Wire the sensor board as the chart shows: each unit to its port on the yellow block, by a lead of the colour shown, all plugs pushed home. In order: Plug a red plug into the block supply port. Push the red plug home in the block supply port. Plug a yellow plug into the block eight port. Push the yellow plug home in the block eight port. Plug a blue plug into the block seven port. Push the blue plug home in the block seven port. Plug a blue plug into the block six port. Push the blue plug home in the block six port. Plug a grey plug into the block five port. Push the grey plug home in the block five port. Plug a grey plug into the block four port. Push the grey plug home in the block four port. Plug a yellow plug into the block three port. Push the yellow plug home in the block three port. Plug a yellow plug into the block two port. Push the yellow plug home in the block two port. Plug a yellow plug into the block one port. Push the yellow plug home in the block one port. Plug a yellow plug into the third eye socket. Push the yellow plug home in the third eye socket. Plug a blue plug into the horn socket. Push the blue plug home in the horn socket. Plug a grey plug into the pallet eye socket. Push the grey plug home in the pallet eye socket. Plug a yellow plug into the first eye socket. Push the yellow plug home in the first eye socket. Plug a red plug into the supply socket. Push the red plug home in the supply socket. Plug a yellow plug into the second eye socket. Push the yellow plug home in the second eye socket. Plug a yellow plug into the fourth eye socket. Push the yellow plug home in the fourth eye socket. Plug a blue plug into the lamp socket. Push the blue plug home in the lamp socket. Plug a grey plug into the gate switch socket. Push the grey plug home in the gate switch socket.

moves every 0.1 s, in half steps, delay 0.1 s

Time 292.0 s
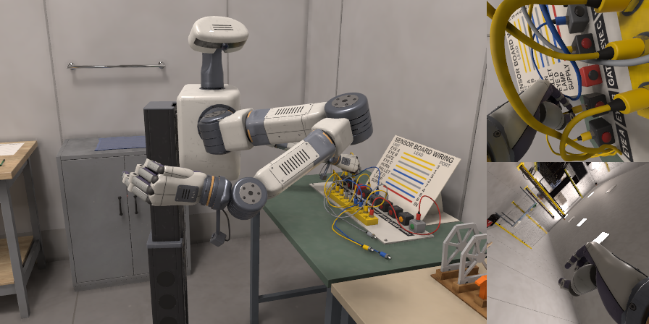C517 R444568442420475555445493417012t515528625i515566625m506544574r490540566l478539559e557548482 L629658721543554572413504549000t514464624i516442626m506456574r490460566l479461560e510605697

L499520501t502493498i502510497
L499522501m500500497r500500497
Lm500500498r500499498l500499498
Lm500500498
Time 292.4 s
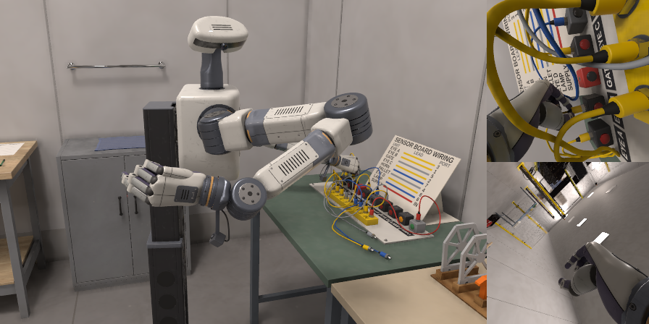C517 R444568441420475555445493417012t515528625i515566625m506544574r490540566l478539559e557548482 L629659720544554572413504550000t513463624i516443626m506456571r490460562l479461557e510606696

hold
hold
L497508503
L499506501t502497499i501505498m500500501r500500501l500500501
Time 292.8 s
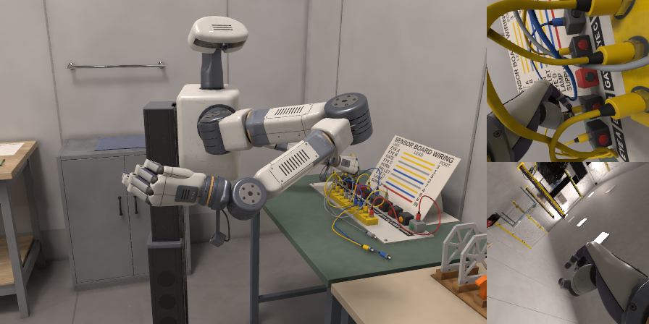C517 R444568441420475555445493417012t515528625i515566625m506544574r490540566l478539559e557548482 L629660721544554572413504549000t513463624i516443626m506456569r490459562l479460556e510606696

L499502501t502504500i500498500m500500502r500500502l500500502
L496498499t501508500i499492500m500500502
L493494490t501509501i499492500m500500502r500500502l500500502
L490486482i499493500m500500502r500500502
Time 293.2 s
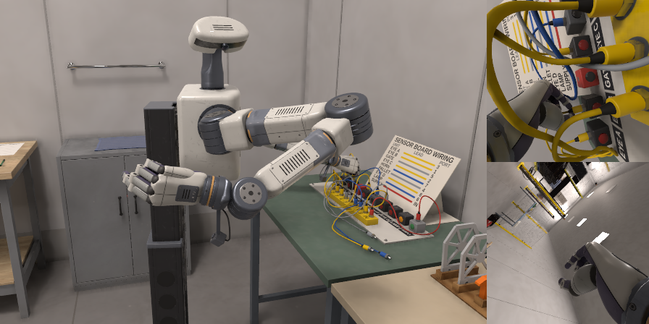C517 R444568442420475555445492417012t515528625i515566625m506544574r490540566l478539559e557548482 L628659720543555572413503549006t515468624i516438625m506456571r490459563l478460557e509606698

L485474467497498500500t500502500i500497500m500500502
L479464450493496499500r500501501l500500501
L477456433483492500500i500501500m500500501r500501501
L475448423472486500500l501501501
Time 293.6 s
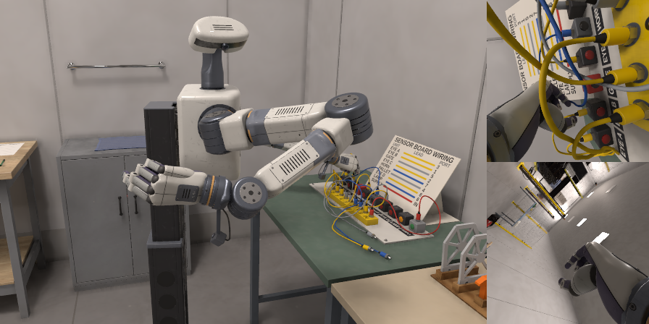C517 R444568442420475555445492417012t515528625i515566625m506544574r490540566l478539559e557548482 L626654713542556571412505548012t515472624i515434625m506456574r490459565l478460559e506605700

L480442416466484500500
L481442412465484498500e503490506
L484444412465482498500
L484446409465482498500
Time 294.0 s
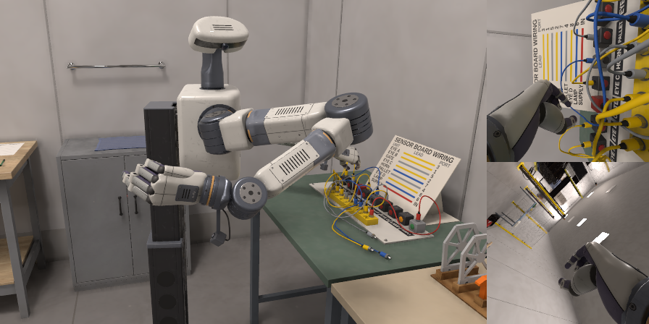C517 R444568442420475555445492417012t515528625i515566625m506544574r490540566l478539559e557548482 L620643696536571561408515536011t515471624i515435625m506456574r490460566l479461560e504602702

L484454407466484500500
L484462404466484500500
L484472401466482500500
L481484398465482498500
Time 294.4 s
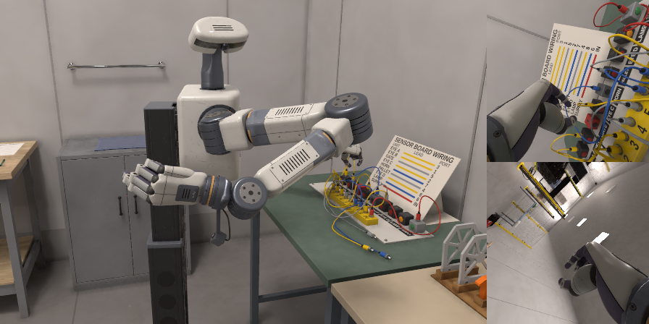C517 R444568442420475555445492417012t515528625i515566625m506544574r490540566l478539559e557548482 L616633673529586543404524517011t515471624i515435625m506456574r490460566l479461560e508607698

L481496398465484498500e524532465
L481504398466484500500
L481510398466484500500
L480516399466484500500
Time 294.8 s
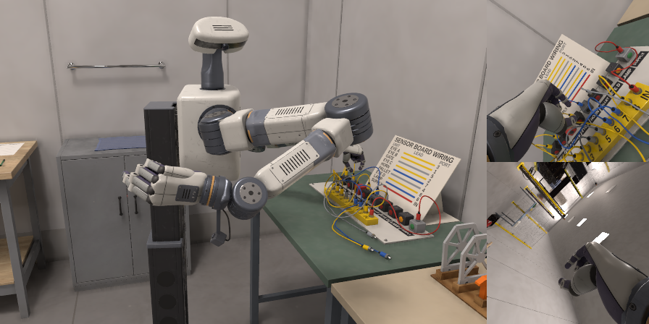C517 R444568442420475555445492417012t515528625i515566625m506544574r490540566l478539559e557548482 L612633650526594523404527499011t515471624i515435625m506456574r490460566l479461560e513615689

L480516399465482498500
L481516401465482498500
L480518397466484500500e509544435
L480518399466484500500e505542434
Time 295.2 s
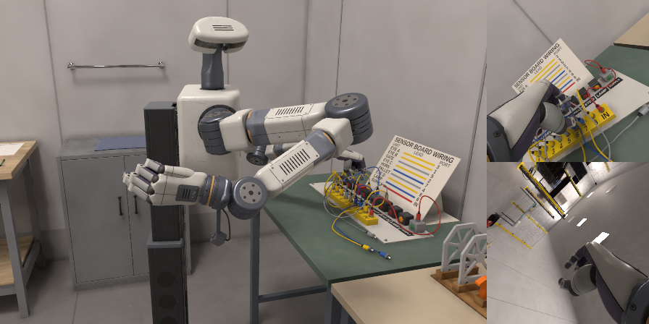C517 R444568442420475555445492417012t515528625i515566625m506544574r490540566l478539559e557548482 L608636631525597503405526481011t515471624i515435625m506456574r490460566l479461560e515623679

L480524399466484500500e496544431
L480532402465482498500e489546429
L481544406465482498500
L481554412466484497500
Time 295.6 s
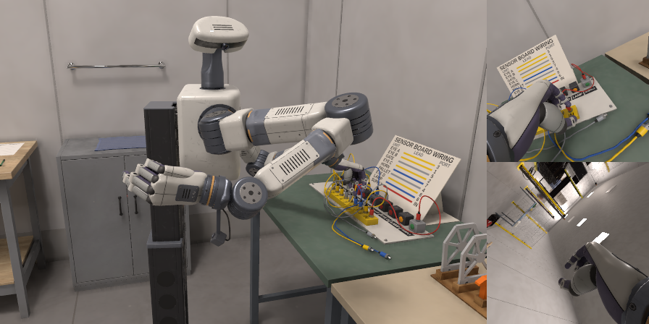C517 R444568442420475555445492417012t515528625i515566625m506544574r490540566l478539559e557548482 L603642606528594479409518462011t515471624i515435625m506456574r490460566l479461560e513635660

L484566421467484498500
L484576429466484500500
L485580436467484498500e452530457
L486576446469486497500e469516480
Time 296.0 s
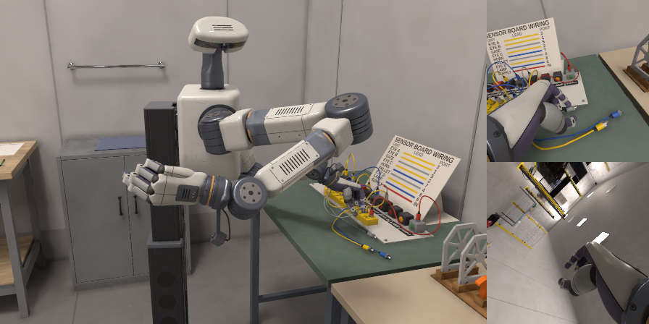C517 R444568442420475555445492417012t515528625i515566625m506544574r490540566l478539559e557548482 L600654590531587463414509449011t515471624i515435625m506456574r490460566l479461560e506642650

L489566457476488498500e480510489
L492552469484492498500
L496528482
hold
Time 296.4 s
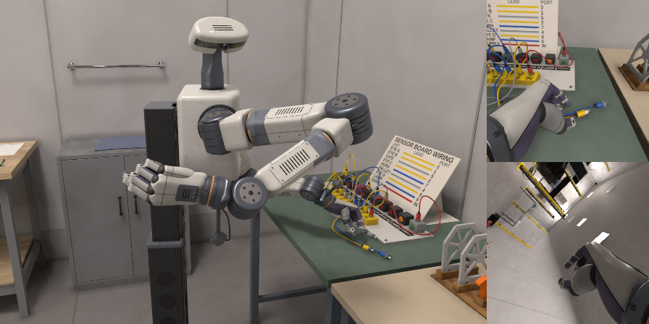C517 R444568442420475555445492417012t515528625i515566625m506544574r490540566l478539559e557548482 L598668580536579451419500441011t515471624i515435625m506456574r490460566l479461560e500645646

L500500500
hold
hold
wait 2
L510508493499494501500
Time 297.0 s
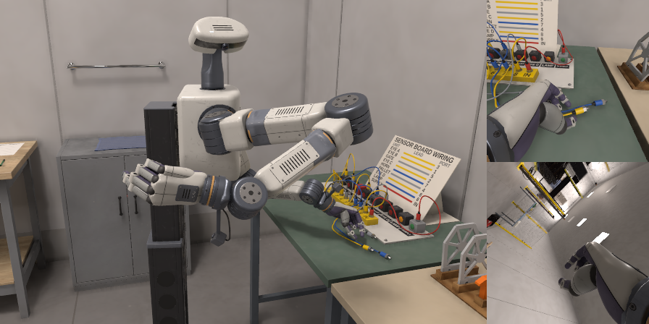C517 R444568442420475555445492417012t515528625i515566625m506544574r490540566l478539559e557548482 L598669579536579450419500441011t515471624i515435625m506456574r490460566l479461560e500645645

L520518489499490501500
L526522486500488500500
L526522486501488499500
L517524489500490500500
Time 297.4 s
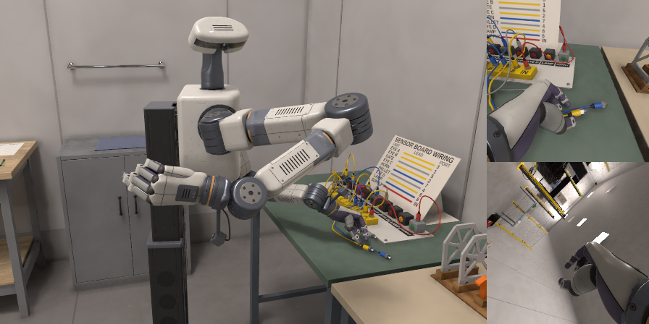C517 R444568442420475555445492417012t515528625i515566625m506544574r490540566l478539559e557548482 L602673577539579453423500436011t515471624i515435625m506456574r490460566l479461560e501645640

L510524493500492500500
L504520499
L501516499
hold
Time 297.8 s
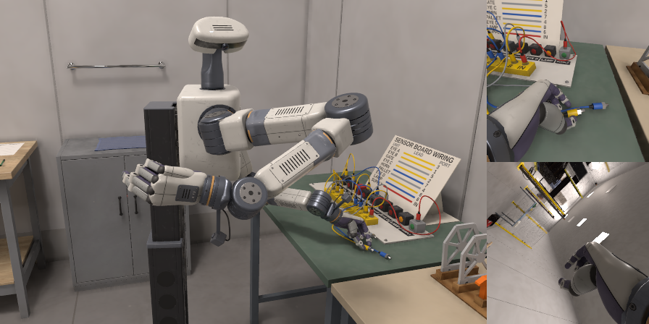C517 R444568442420475555445492417012t515528625i515566625m506544574r490540566l478539559e557548482 L604677576542579455426500432011t515471624i515435625m506456574r490460566l479461560e502645635

L500504500
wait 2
Lt499496500i500505500
hold
Li500505500
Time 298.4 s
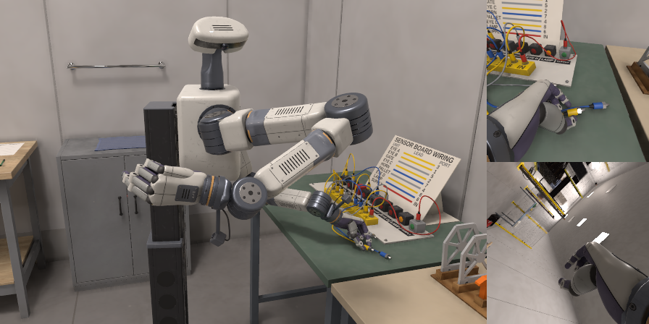C517 R444568442420475555445492417012t515528625i515566625m506544574r490540566l478539559e557548482 L604677576542579454426500432009t516470624i515437626m506456574r490460566l479461560e502645635

Lt499501500i500506500
Li501507500
Li501508499
Li501509499
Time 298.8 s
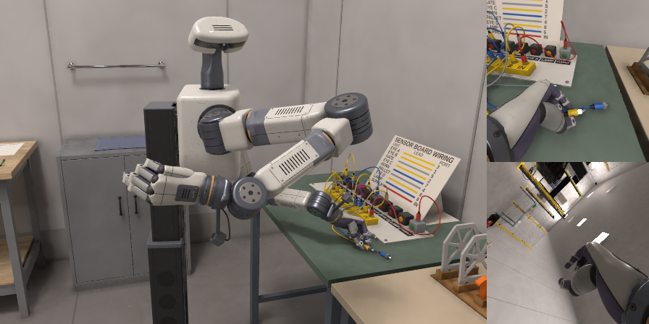C517 R444568442420475555445492417012t515528625i515566625m506544574r490540566l478539559e557548482 L604677576542579455426500432008t515471625i516440627m506456574r490460566l479461560e502645635

Li501509499
Li501510498
Lt500498500i501506499
Lt500491498i502511496m500500499r500500499l500500499
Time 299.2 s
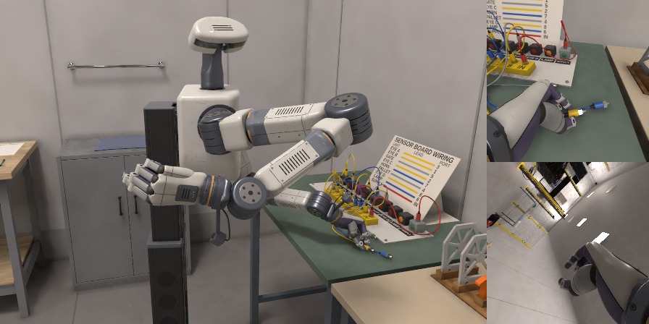C517 R444568442420475555445492417012t515528625i515566625m506544574r490540566l478539559e557548482 L604677576542579455426500432007t516472625i516445626m506456574r490460566l479461560e502645635

Lt500484496i503518494m500500497r500500497l500500497
Lt501479494i504522491
Lm500500497r500500497l501500497
Lm500500497r500500497l501499497
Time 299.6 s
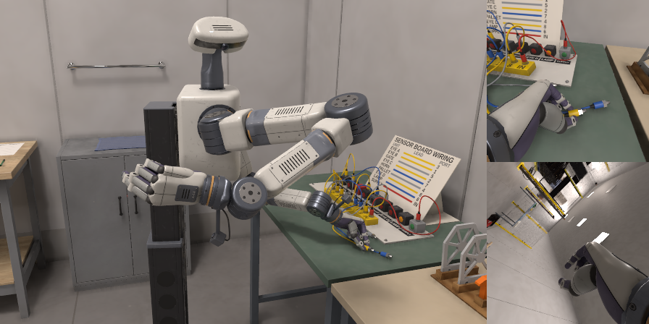C517 R444568442420475555445492417012t515528625i515566625m506544574r490540566l478539559e557548482 L604677576542579454426500432005t516472625i516447626m506456571r490460563l479461557e502645635

Lm500500497
Lm500500497r500500497l500500498
Lm500500497r500499497l500500498
hold
Lm500500497r500499498l500499498
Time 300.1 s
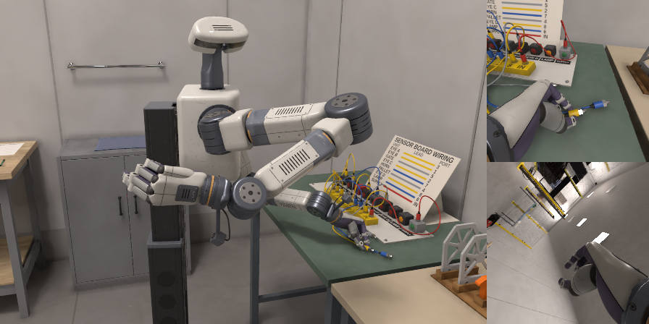C517 R444568442420475555445492417012t515528625i515566625m506544574r490540566l478539559e557548482 L604677576542579454426500432005t516472625i516447626m506456566r490460558l479460553e502645635

L499502499
L500488500
L499470501501502501500t501479493m500499498r499499499l500499499
L500448503511506500500t500484496i503516494e518492513
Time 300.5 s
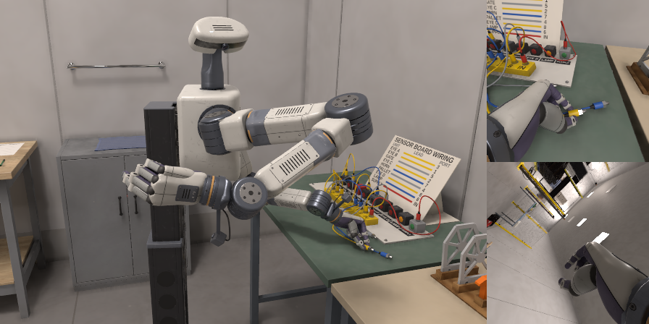C517 R444568442420475555445492417012t515528625i515566625m506544574r490540566l478539559e557548482 L604676576541579454426500432005t516472625i516447626m506456564r490459557l479459552e502645635

L500434503520512500500t500489497i502511496e531486517
L503428503525516500500r500498499e538484516
L504426504530520502500e542482515
L504426507533520502500e547478513
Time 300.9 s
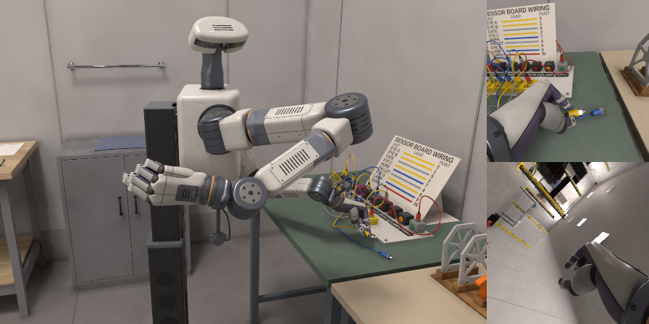C517 R444568442420475555445492417012t515528625i515566625m506544574r490540566l478539559e557548482 L604662577538585463420509440006t516472625i517447626m506455563r490457556l478458551e508643638

L506428511533520502500e548474515
L510430518533520502500e549470519
L513432524533520502500e549468522
L517436531533520502500e546466527
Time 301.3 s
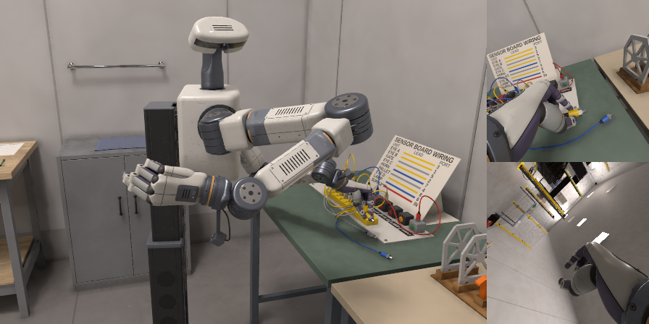C517 R444568442420475555445492417012t515528625i515566625m506544574r490540566l478539559e557548482 L605647581532592480413521456006t516472625i517447626m506455563r490457556l478458551e518638641

L519442537531520500500e544464530
L522448543531520500500e539462537
L525456548533520502500
L528462554533520502500
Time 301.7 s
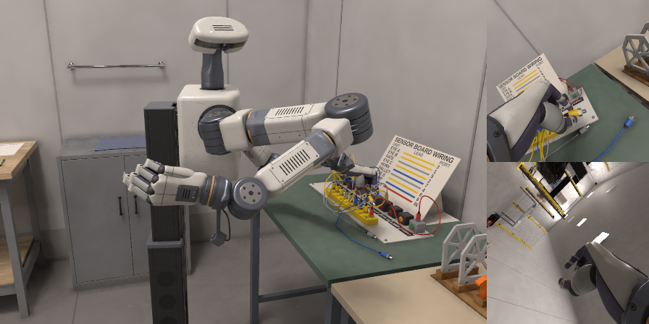C517 R444568442420475555445492417012t515528625i515566625m506544574r490540566l478539559e557548482 L610635590530595498407529476006t516472625i517447626m506455563r490457556l478458551e527630648

L529468555533520502500
L532472555531520500500
L535478555531520500500
L539484557531520500500
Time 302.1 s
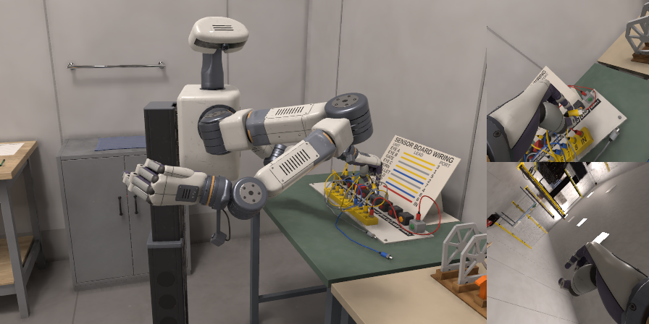C517 R444568442420475555445492417012t515528625i515566625m506544574r490540566l478539559e557548482 L616628602531594516405532497006t516472625i517447626m506455563r490457556l478458551e533622657

L543488556531520500500
L545492554531520500500
L546498553533520502500t499488497i502513496m500500501e511462534
L548504551531520500500e510464530
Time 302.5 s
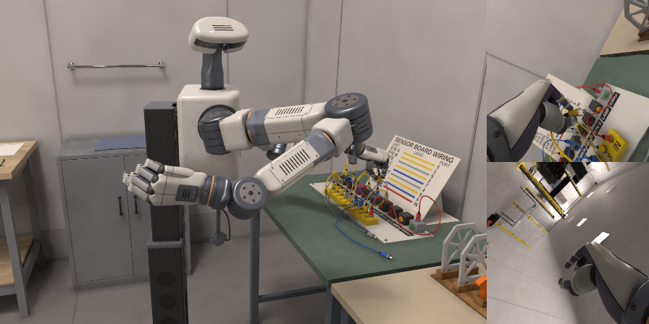C517 R444568442420475555445492417012t515528625i515566625m506544574r490540566l478539559e557548482 L627626616534587535406528521006t516472625i516447626m506455563r490457556l478458551e536612666

L549508550531520500500t499486497i502515495e508468526
L549512550531520500500t501484496i503517494
L550516549533520499500t501482495i503517493m500500499
L551522546531520500500t502479494i503517493
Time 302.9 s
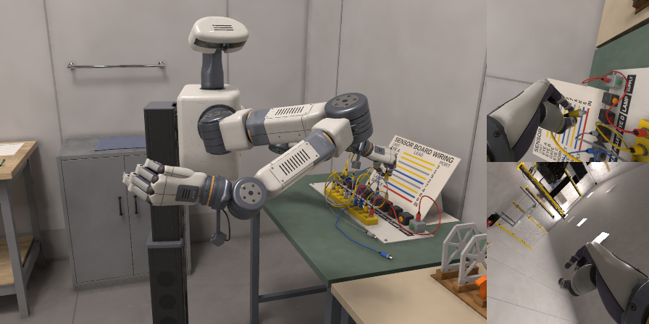C517 R444568442420475555445492417012t515528625i515566625m506544574r490540566l478539559e557548482 L636628626539579548410521538006t514473625i518449626m506455563r490457556l478458551e538607670

L548528543531520500500t502477493i500519492
L545538540531520500500t504478493
L539546537531520500500
L529550527530518499500
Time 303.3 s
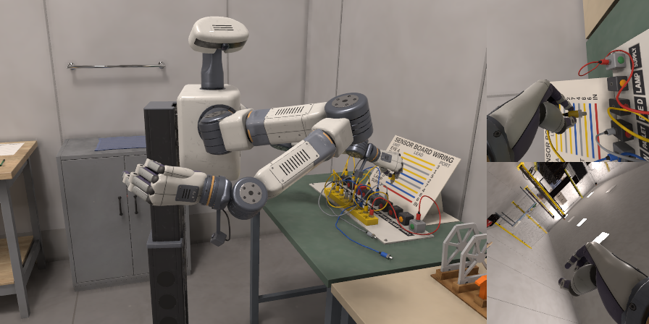C517 R444568442420475555445492417012t515528625i515566625m506544574r490540566l478539559e557548482 L647634635547566559417510555005t513472625i518448626m506455563r490457556l478458551e539604671

L520552517525516500500
L510544507517510500500
L504532501508506500500t505484496i501514495
L500516500t505489498i500509497
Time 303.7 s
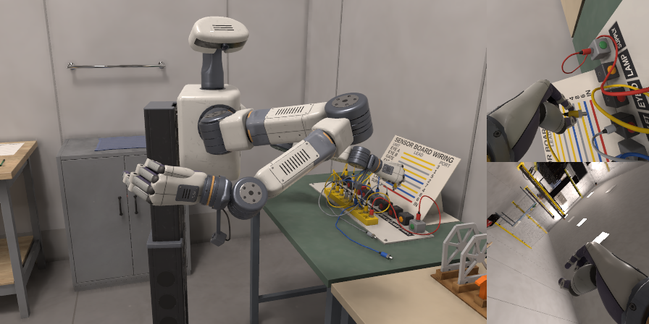C517 R444568442420475555445492417012t515528625i515566625m506544574r490540566l478539559e557548482 L651644639552556564422500563005t513472625i519448626m506455562r490457556l478458551e540605669

hold
Lt503487497
L500500500m500500501
hold
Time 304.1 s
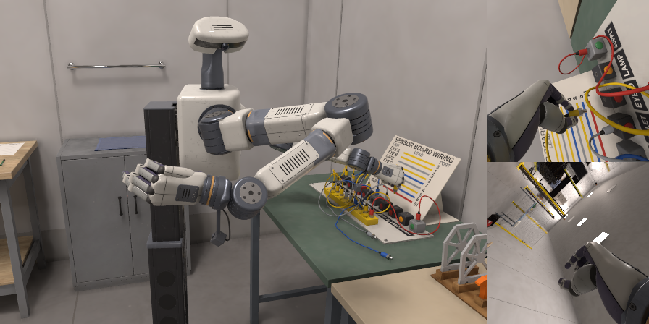C517 R444568442420475555445492417012t515528625i515566625m506544574r490540566l478539559e557548482 L651645639553556564423500564007t516473625i517448626m506455563r490457556l478458551e539606669

hold
hold
L504512499
L507526496500500497500
L507538493499500496500
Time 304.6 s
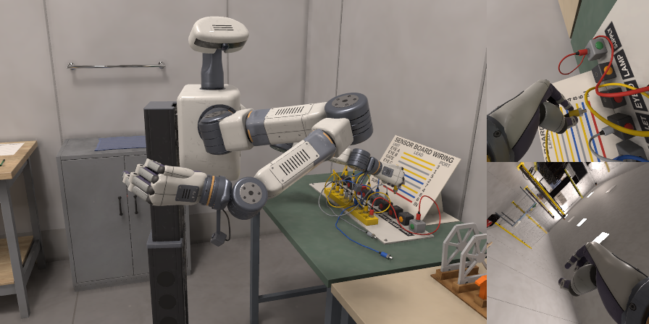C517 R444568442420475555445492417012t515528625i515566625m506544574r490540566l478539559e557548482 L651646639553556564423500564007t517473625i517448626m506455563r490457556l478458551e539607667

L507540493499500496500
L504538496
L501534496500500497500
L501530499500500497500e500508489
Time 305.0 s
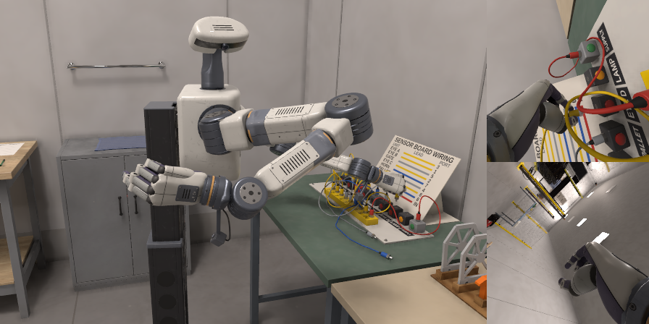C517 R444568442420475555445492417012t515528625i515566625m506544574r490540566l478539559e557548482 L653654638554555564423502564006t516473625i517448626m506455563r490457556l478458551e539610664

L501522499t499487497i501511496
L501514499
L499512499
L500510500
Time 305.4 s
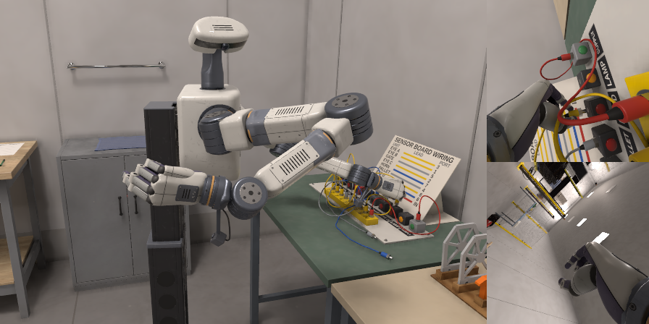C517 R444568442420475555445492417012t515528625i515566625m506544574r490540566l478539559e557548482 L653659637555554564423503564006t515472625i517447626m506455563r490457556l478458551e539611662

L500508500
hold
hold
L500502503
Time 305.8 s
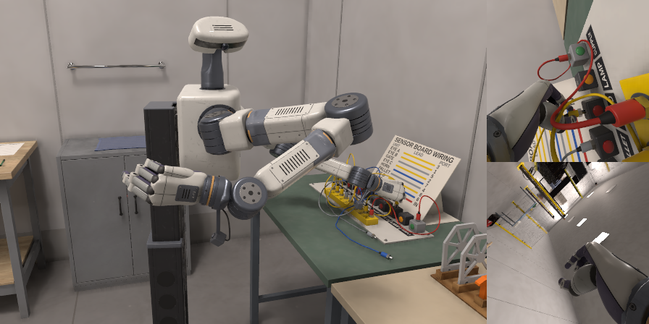C517 R444568442420475555445492417012t515528625i515566625m506544574r490540566l478539559e557548482 L653660637555554564423503564004t515470625i517448626m506455563r490457556l478458551e539612661

hold
hold
Lt501488497i502513496
Lt501490497i502511496
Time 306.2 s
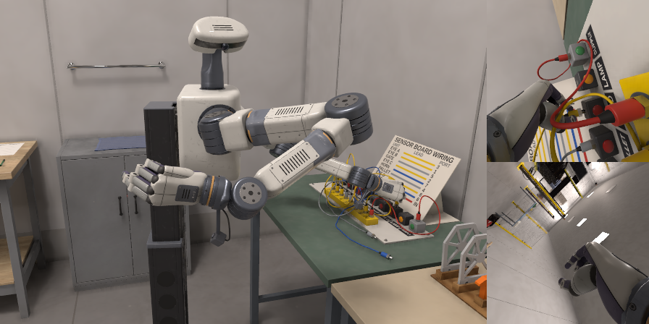C517 R444568442420475555445492417012t515528625i515566625m506544574r490540566l478539559e557548482 L653660637555554564423503564004t515470625i516448626m506455563r490457556l478458551e539612661

Li502512496
Lt501486496i502513495
Lt502483496i503515494m500500499
Lt502481495i503517493
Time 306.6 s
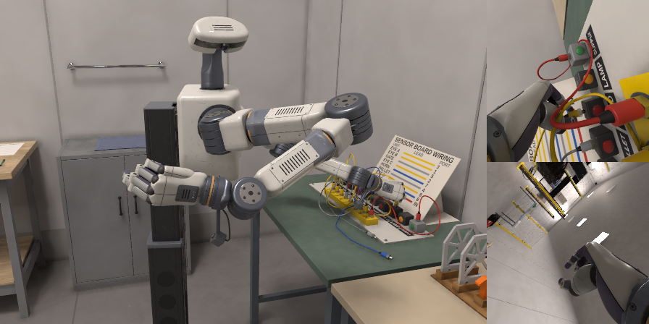C517 R444568442420475555445492417012t515528625i515566625m506544574r490540566l478539559e557548482 L653660637555554564423503564006t514472625i517448626m506455563r490457556l478458551e539612661

Lt501487497i501513495
Lt501486496i498515494
Lt502484496i501517493
Lt502487497i502513495
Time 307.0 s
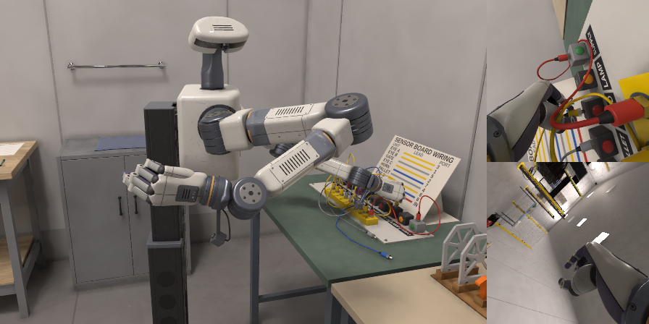C517 R444568442420475555445492417012t515528625i515566625m506544574r490540566l478539559e557548482 L653660637555554564423503564005t514471625i516447626m507455563r490457556l478458551e539612661

L500500500
L499504501
L499504501
L497506503i502514495m500500501
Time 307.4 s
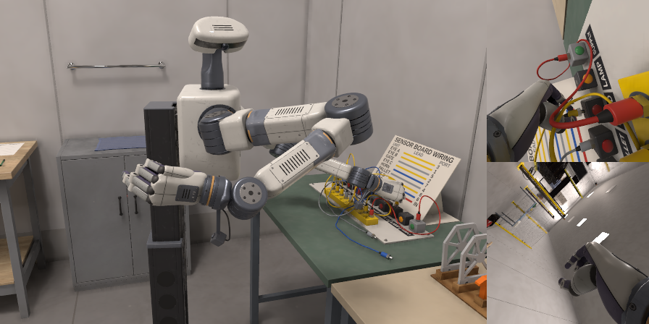C517 R444568442420475555445492417012t515528625i515566625m506544574r490540566l478539559e557548482 L653660637555554564423503564006t513471625i516447626m507455563r490457556l478458551e539612661

L497510503t503485496i503516494
Lt503483495i503518493
Lt503481495i504520492
Lt503480494i502522491m500500499
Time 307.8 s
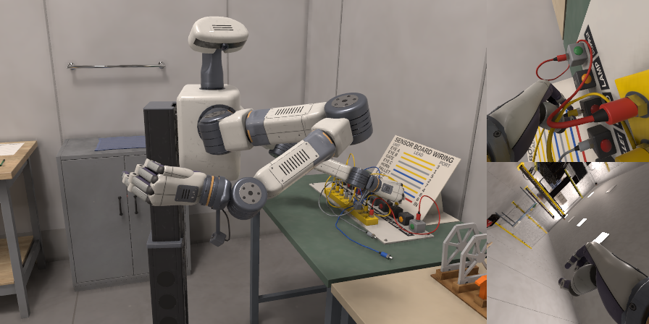C517 R444568442420475555445492417012t515528625i515566625m506544574r490540566l478539559e557548482 L653661637555554564423503564005t514470625i518446626m506455563r490457556l478458551e539612661

Lt503479493i501524489
Lt504478493i504523490
hold
hold
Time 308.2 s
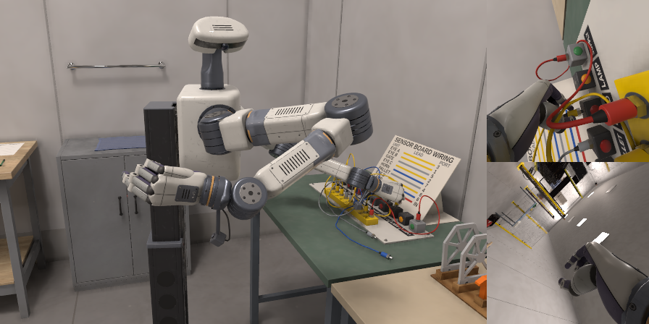C517 R444568442420475555445492417012t515528625i515566625m506544574r490540566l478539559e557548482 L653661637555554563423503564004t513470625i518447626m507455563r490457556l478458551e538613661

L499502504
L499500504t504484495i502515494m500501503r500501502l500501501
L497494508t503493498i499497499m500502507r500501504l501502506
L496486510t502500499i498490499m500500508r500504507l501502505
L496480507t500502500i498489499m500499507r500502507
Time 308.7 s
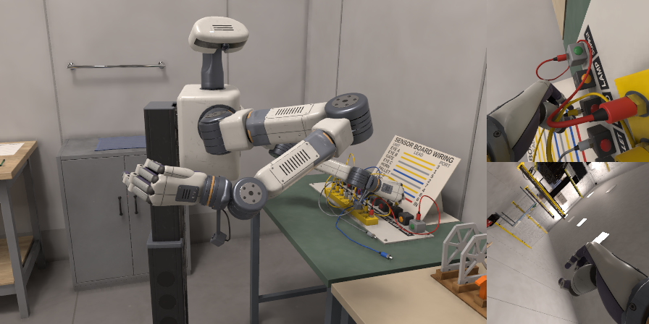C517 R444568442420475555445492417012t515528625i515566625m506544574r490540566l478539559e557548482 L652661638555554564423503564004t514470624i518445627m507456566r490458558l478460553e538612662

L497476506i498491498m500500502r500501505l500500502
L497486503t500503501i499496500m500500502r500499503
Lt500502500i499500500m500500502r500500502l500500502
hold
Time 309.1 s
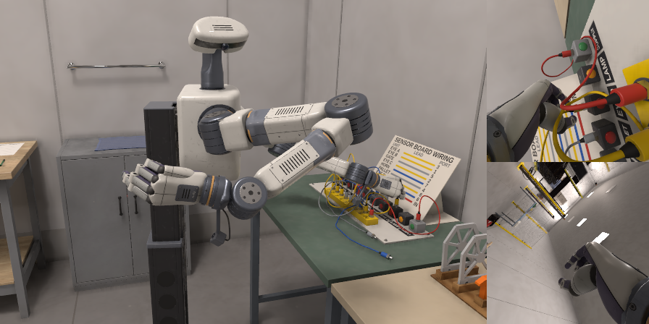C517 R444568442420475555445492417012t515528625i515566625m506544574r490540566l478539559e557548482 L651657640555554564423503564012t515471625i515434625m507456572r490460565l478461557e538611665

Lm500500502l500500502
L500500500i500501500
Lt500499500
Lt500495500i500504500
L501500501
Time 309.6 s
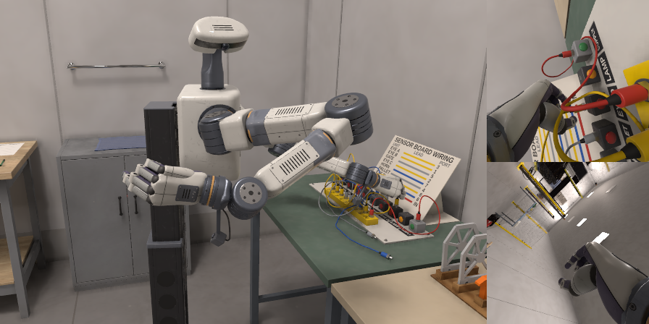C517 R444568442420475555445492417012t515528625i515566625m506544574r490540566l478539559e557548482 L651657639555554564423503564012t515472624i515435625m507456574r490460566l478461559e538611665

Lt500495500i500505500
L501500501t500496500i500505500
Lt500496500i501505500
L500504500t500496500i501505500
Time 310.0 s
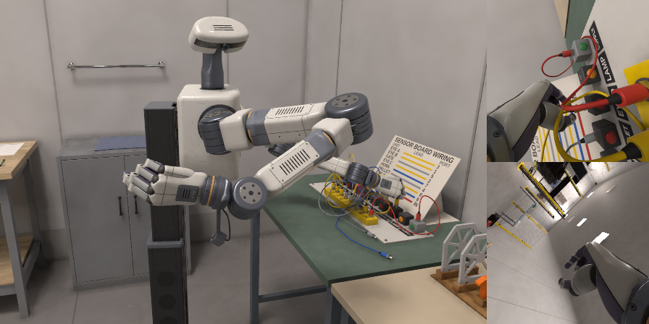C517 R444568442420475555445492417012t515528625i515566625m506544574r490540566l478539559e557548482 L652657640555554564423503564002t515466624i516441626m507456574r490460566l478461559e538611665

L499508499t500496500i501505500
L499510499t500496500i499500500
L497514500t501493498i501508497m500501499r500500499
L497518500t502486495i503516494m500500497r500500497l501500498
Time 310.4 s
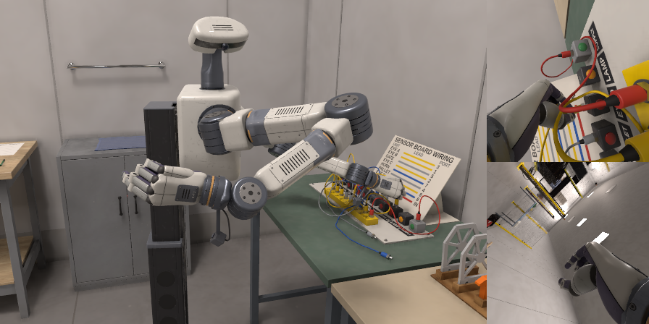C517 R444568442420475555445492417012t515528625i515566625m506544574r490540566l478539559e557548482 L652657639555554564423503564000t514463625i516443626m507456574r490460566l478461559e538611664

L497520500t503481492i504522491
L499522501t503482493m500500497r500500497l501499497
L499524504m500500497r500500497
Lm500500497r500500497l501500498
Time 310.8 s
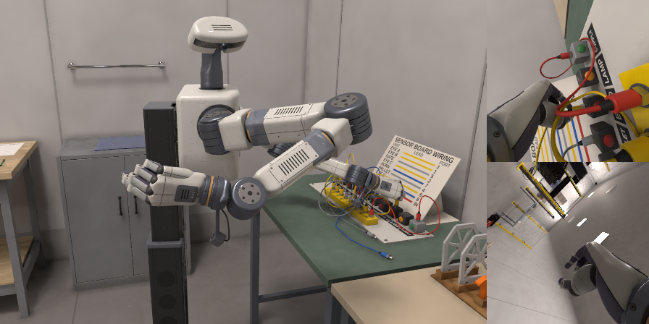C517 R444568442420475555445493417012t515528625i515566625m506544574r490540566l478539559e557548482 L652658638556554564423504564000t513460624i516443626m507456571r490460563l479460557e538612664

Lm500500497r500500497l500500498
hold
Lm500500497r500499497l500500498
hold
